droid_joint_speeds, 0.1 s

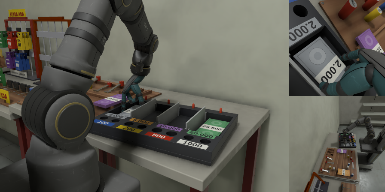R joints 8 25 27 99 4 56 -86, 445 129 32, 8 -37 -92, -17 91 -38, 30, tips 22 23 105, 18 99 100, 4 30 61. Torso joints 442. Base. Camera -201 -401 324, 76 59 -29, 61 -79 -1

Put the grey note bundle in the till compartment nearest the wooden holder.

[-0.10, -0.14, -0.02, -0.08, -0.12, 0.17, 0.16, 0.60, 0.000, 0.000, 0.000, 0.002, -0.008, 0.011, 0.000, 0.000, 0.000, 0.000, 0.000, 0.000, 0.00]
